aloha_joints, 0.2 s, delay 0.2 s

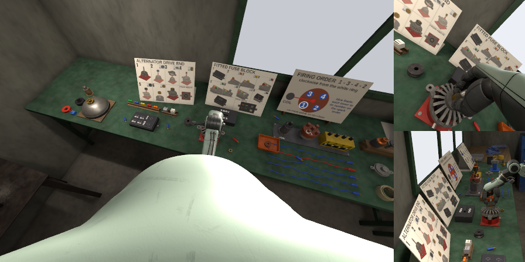R joints 12 2 109 -3 -73 4, 586 -101 126, 2 -1 -100, 96 -29 2, 14, tips 20 37 148, 31 70 150, 8 70 150, -13 51 67. Torso joints 715. Camera 96 -2 918, 50 -1 -87, -2 -100 0
[0.216, 0.042, 1.898, -0.049, -1.272, 0.074, 0.12, 0.020, 0.037, 0.148, 0.031, 0.070, 0.150, 0.008, 0.070, 0.150, -0.013, 0.051, 0.067, 0.715]

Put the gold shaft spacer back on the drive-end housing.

[0.217, 0.042, 1.898, -0.049, -1.273, 0.074, 0.14, 0.020, 0.036, 0.148, 0.031, 0.071, 0.150, 0.008, 0.071, 0.150, -0.013, 0.051, 0.067, 0.715]
